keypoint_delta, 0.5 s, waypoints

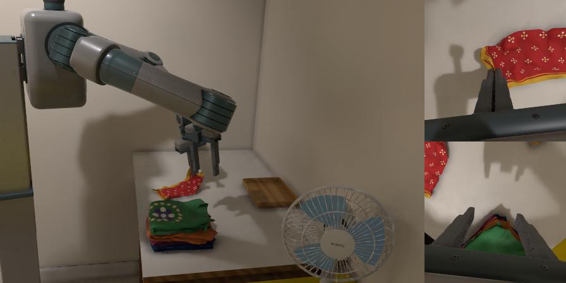R 9 567 1378, 14 99 3, 78 -9 -62, 80. L -39 689 1642, 17 98 11, -81 20 -55, 2. Base. Camera 1539, 2 32 95, 100 -5 0

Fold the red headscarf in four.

R501500501500500499500500499 L449486463536490527528486521 B501500500
